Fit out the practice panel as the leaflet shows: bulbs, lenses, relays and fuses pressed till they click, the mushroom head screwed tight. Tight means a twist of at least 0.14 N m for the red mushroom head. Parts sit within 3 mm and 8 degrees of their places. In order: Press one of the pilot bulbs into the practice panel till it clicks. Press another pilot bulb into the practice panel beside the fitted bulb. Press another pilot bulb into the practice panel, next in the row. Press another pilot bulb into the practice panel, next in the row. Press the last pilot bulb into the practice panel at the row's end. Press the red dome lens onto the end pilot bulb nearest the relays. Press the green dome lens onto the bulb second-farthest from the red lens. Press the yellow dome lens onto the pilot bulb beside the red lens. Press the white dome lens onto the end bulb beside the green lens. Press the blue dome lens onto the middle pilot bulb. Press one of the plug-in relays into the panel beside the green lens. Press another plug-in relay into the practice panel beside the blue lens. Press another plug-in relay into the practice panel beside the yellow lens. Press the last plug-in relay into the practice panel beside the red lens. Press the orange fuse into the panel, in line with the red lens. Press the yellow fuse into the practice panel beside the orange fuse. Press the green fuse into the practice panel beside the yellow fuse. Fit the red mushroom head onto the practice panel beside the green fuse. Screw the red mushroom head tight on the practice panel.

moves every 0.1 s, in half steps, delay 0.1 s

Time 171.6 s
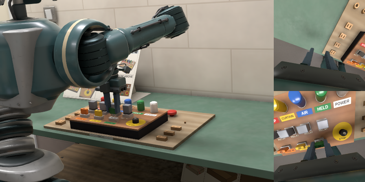C515 R471613604499600501583501444029e527532561 L395597660500600500592500460038e326549634

R498510498
R498510498
R500510498
R500512500
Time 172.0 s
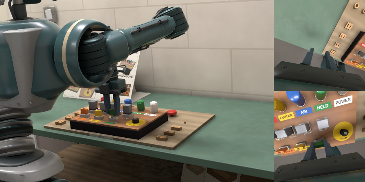C515 R470615604499600501583501444029e527533562 L395597660500600500592500460038e326549634

R500514500
R500516500
R500518498
R500522498
